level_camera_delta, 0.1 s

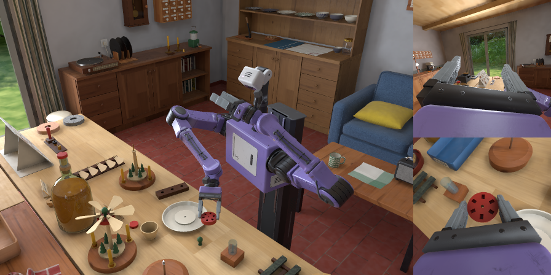R -1 990 1154, -9 64 -76, -99 0 12, 66. L 43 484 1245, -81 -34 47, 40 27 88, 94. Base. Camera 1852, 0 47 88, 100 1 0

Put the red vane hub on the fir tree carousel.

R449477517500525500495 L500500500 B500500500
